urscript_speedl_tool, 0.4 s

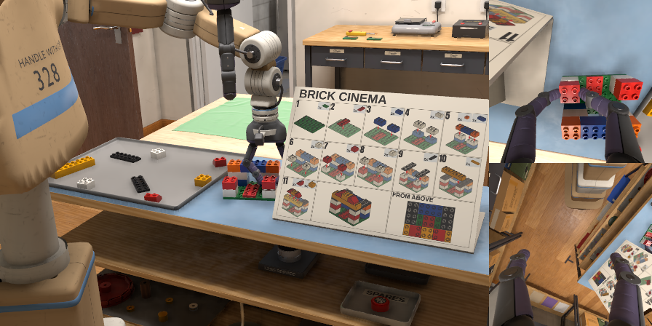R -33 184 825, 0 100 0, -6 0 100, 126, tips 0 -74 146, 0 74 147. L 30 544 1318, 2 100 0, -98 2 19, 24, tips 0 20 145, 0 -21 146. Base. Camera 594, -2 36 93, 100 5 0

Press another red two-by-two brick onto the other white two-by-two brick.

speedl(in_tool([0.000, 0.000, 0.000, 0.00, 0.00, 0.00]), a=5) # right
rq_move(0) # right
set_thumb([0.000, 0.000, 0.000]) # right
set_index([0.000, 0.000, 0.000]) # right
speedl(in_tool([-0.002, 0.003, 0.007, 0.00, 0.00, 0.00]), a=5) # left
rq_move(235) # left
set_thumb([0.000, 0.000, 0.000]) # left
set_index([0.000, 0.000, 0.000]) # left
set_base([0.000, 0.000, 0.000])
